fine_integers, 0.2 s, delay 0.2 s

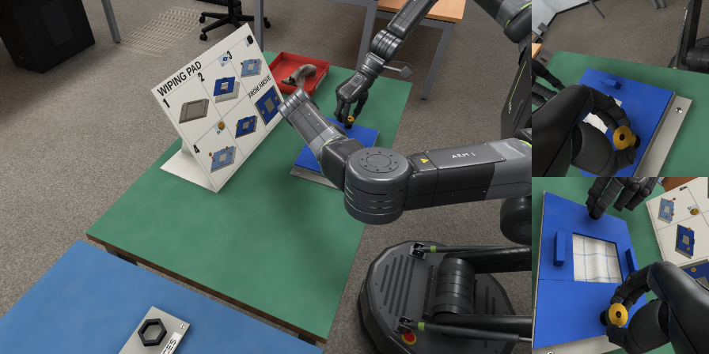R 456 -101 54, 0 0 -100, 55 83 0, 21, tips 13 28 124, 23 64 125, 6 63 125, -10 43 56, -22 42 51. L 458 102 53, 0 -1 -100, 56 83 0, 21, tips 15 -28 124, 24 -64 125, 6 -63 125, -10 -43 56, -22 -42 51. Base. Camera 316 836 720, 28 -65 -71, -91 -41 0
45594,-10135,5378,-9057,-30073,25,2076,1306,2788,12393,2311,6412,12525,552,6317,12513,-1007,4329,5577,-2204,4237,5082,45760,10189,5270,9111,30020,-83,2130,1539,-2761,12428,2376,-6449,12495,608,-6332,12486,-1010,-4322,5568,-2204,-4198,5059,0,0,0

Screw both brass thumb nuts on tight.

45553,-10213,5217,-16917,-26454,58,594,1817,4495,11984,2304,5599,12322,552,5672,12269,-1019,4353,5564,-2167,4237,5072,45638,10117,5260,16972,26362,21,675,1641,-4562,11928,2269,-5690,12277,608,-5831,12286,-1022,-4347,5555,-2165,-4199,5050,2,3,-1
